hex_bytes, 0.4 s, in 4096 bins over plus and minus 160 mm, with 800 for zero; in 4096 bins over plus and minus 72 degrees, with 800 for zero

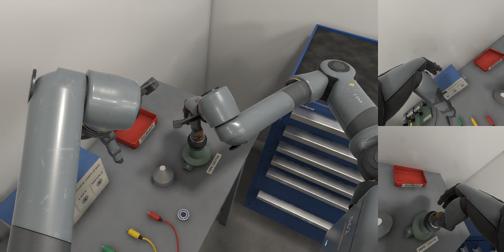R 23 654 539, -1 100 0, -25 -1 97, 37, tips 23 22 124, 26 75 125, 6 75 125, -13 40 67. L -181 484 354, 0 100 0, 85 0 -53, 96, tips 17 13 122, 29 -106 123, 6 -107 125, -18 -107 121. Base. Camera 1633, 1 77 64, 100 -1 0

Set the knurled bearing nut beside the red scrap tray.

7C778C7FD80080080093F7D980A7FC8008008008008008008008008008008008008008008000008008008008008008008008008008008008007FE8007FD
